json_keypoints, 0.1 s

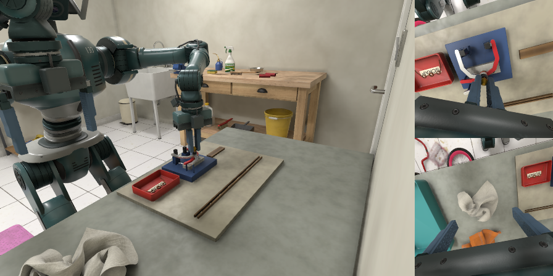R 476 -250 266, 0 0 -100, 0 100 0, 110. L 473 133 93, 0 1 -100, 48 88 0, 12. Base. Camera 922 -444 413, -53 77 -37, 83 56 -3
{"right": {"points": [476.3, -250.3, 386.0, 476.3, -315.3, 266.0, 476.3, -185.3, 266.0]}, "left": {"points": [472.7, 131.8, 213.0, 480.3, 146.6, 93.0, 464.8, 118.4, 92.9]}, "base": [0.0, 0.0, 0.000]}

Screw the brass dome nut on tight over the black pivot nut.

{"left": {"points": [472.7, 131.8, 213.0, 484.0, 153.2, 93.1, 461.2, 111.8, 92.9]}, "base": [-0.2, 0.1, 0.000]}
